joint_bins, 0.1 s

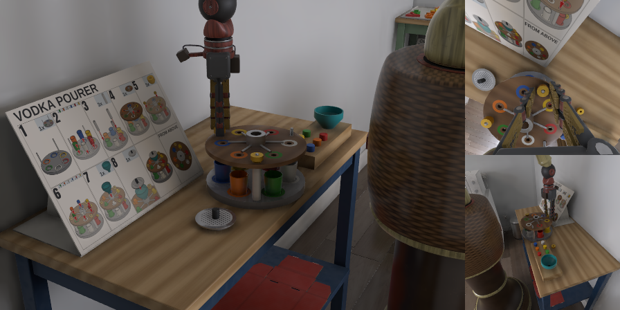R joints -1 25 42 91 0 23 159, 547 8 956, 0 0 -100, 38 -93 0, 33. Torso joints 414. Camera 37 1176 1448, 35 -84 -41, -93 -38 -1

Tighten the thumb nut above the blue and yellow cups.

128 128 128 128 128 128 81 78 128
